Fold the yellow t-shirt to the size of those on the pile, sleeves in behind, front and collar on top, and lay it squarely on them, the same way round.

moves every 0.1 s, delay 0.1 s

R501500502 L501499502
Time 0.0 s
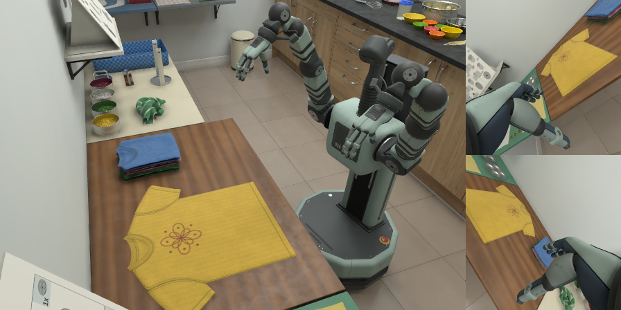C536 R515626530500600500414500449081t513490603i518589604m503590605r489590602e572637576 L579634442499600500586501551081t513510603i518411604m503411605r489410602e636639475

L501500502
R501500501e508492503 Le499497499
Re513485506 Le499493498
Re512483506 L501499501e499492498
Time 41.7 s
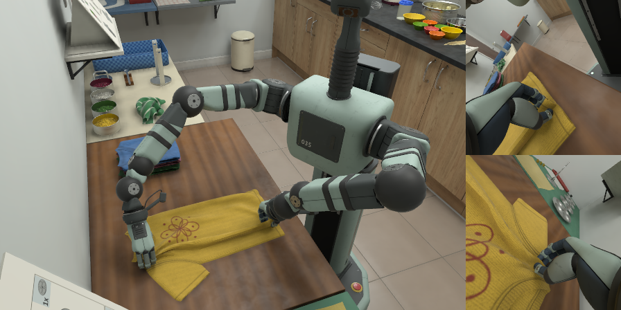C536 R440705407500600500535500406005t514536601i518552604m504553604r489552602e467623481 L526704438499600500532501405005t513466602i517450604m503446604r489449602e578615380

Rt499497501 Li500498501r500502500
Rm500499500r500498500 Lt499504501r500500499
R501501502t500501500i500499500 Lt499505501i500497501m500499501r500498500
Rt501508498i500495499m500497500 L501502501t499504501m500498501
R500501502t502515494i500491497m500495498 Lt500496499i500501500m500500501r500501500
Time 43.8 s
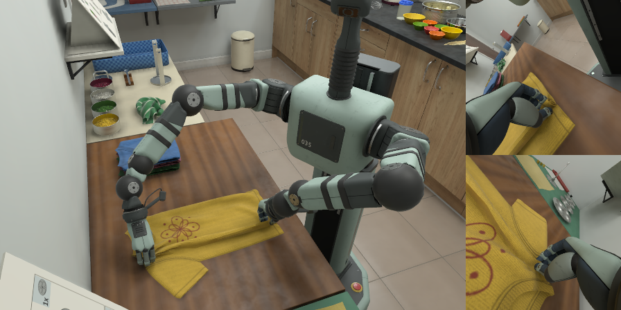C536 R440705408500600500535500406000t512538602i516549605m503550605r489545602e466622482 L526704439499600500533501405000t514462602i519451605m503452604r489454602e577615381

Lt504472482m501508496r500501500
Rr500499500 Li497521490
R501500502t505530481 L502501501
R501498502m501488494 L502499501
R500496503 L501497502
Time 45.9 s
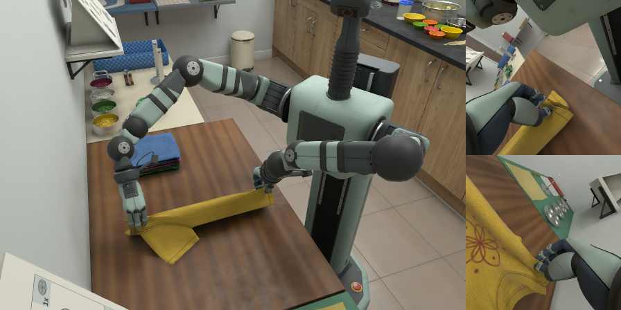C536 R435681423500600500534500406000t513538602i519549605m502550605r489544602e467604498 L522681454500600500532500405000t514461602i518450605m503452604r489455602e575601389

R496484517 L496484516
R495485517 L496485517
R495485517 L496487517
R495486517 L496488516
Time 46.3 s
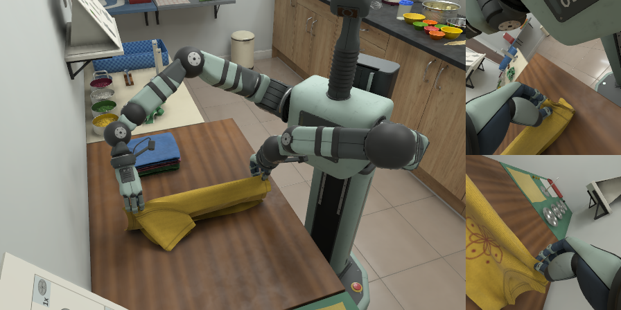C536 R432674430500600500534500406000t513538602i519549605m502550605r489544602e467601504 L519674461500600500532500405000t514461602i518450605m503452604r489455602e572597394

R496488517 L496489516
R496489516 L496490516
R497490515 L496491515e492499508
R497491514 L497492513e492499508
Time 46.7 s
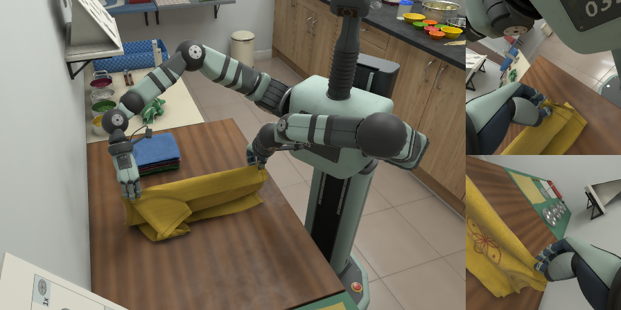C536 R429670437500600500535500406000t513538602i519549605m502550605r489544602e468598509 L517670468500600500532500405000t514461602i518450605m503452604r489455602e569596398

R497492513 L498493512e493498508
R498493512 L498494511e494498508
R498494510 L498495509e495499507
R499495508 L499496508e495500505
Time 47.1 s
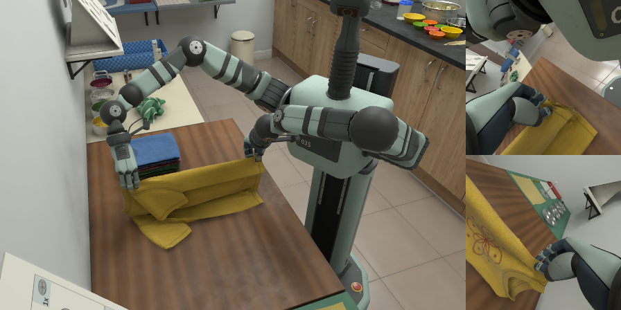C536 R428667443500600500534500406000t513538602i519549605m502550605r489544602e469597512 L515667473500600500532500405000t514461602i518450605m503452604r489455602e567594401

R499496506 L500496506e496500504
R500497504 L500498503e497500503
L501499501e498501502
Le499501501
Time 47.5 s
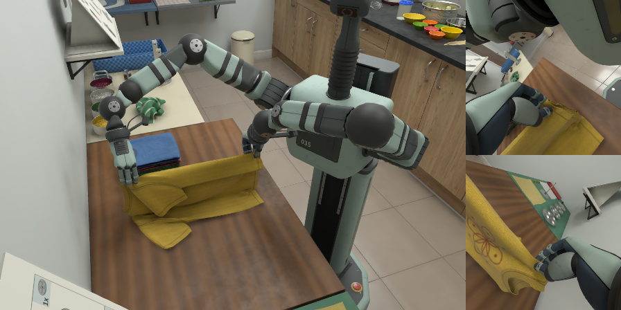C536 R427666445500600500534500406000t513538602i519549605m502550605r489544602e469597513 L514666475500600500532500405000t514461602i518450605m503452604r489455602e566594402

hold
L501499500499499500500
hold
hold
